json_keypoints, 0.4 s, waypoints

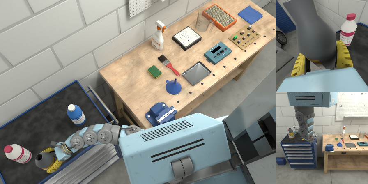R 704 -279 211, 89 19 -41, 21 -98 0, 73. Base. Camera 306 47 1396, -12 -44 -89, -96 27 -1
{"arm": {"points": [596.4, -302.2, 260.2, 693.6, -233.4, 211.3, 713.4, -324.4, 211.3]}, "base": [0.0, 0.0, 0.000]}

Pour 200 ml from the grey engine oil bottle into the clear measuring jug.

{"arm": {"points": [596.0, -302.8, 261.1, 694.2, -238.7, 212.1, 711.9, -320.5, 212.2]}, "base": [-38.1, -15.9, -0.020]}
